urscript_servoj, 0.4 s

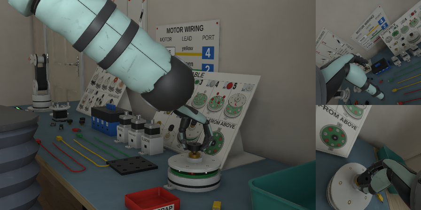R joints 40 36 -46 90 58 -122 142, 509 -249 97, 0 2 -100, 57 -82 -2, 29, tips 12 18 105, 20 60 106, 5 58 105. L joints 79 85 -50 113 110 -96 78, 478 292 455, -1 0 -100, -100 0 1, 81, tips 13 10 103, 18 -89 104, 3 -90 105. Torso joints 331. Base. Camera -202 -724 339, 76 64 -16, 64 -76 0
servoj([0.6999, 0.6294, -0.8102, 1.5784, 1.0068, -2.1243, 2.4738]) # right
rq_move(164) # right
set_thumb([0.012, 0.018, 0.105]) # right
set_index([0.020, 0.060, 0.106]) # right
set_middle([0.005, 0.058, 0.105]) # right
servoj([1.3841, 1.4846, -0.8749, 1.9675, 1.9211, -1.6782, 1.3570]) # left
rq_move(0) # left
set_thumb([0.013, 0.010, 0.103]) # left
set_index([0.018, -0.089, 0.104]) # left
set_middle([0.003, -0.090, 0.105]) # left
set_torso([0.331])
set_base([0.000, 0.000, 0.0000])

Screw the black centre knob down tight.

servoj([0.7077, 0.5343, -0.7525, 1.4927, 1.0526, -2.3138, 2.6729]) # right
rq_move(210) # right
set_thumb([0.017, 0.035, 0.100]) # right
set_index([0.019, 0.050, 0.103]) # right
set_middle([0.005, 0.052, 0.103]) # right
servoj([1.3820, 1.4843, -0.8745, 1.9654, 1.9203, -1.6757, 1.3538]) # left
set_base([0.000, 0.000, 0.0002])
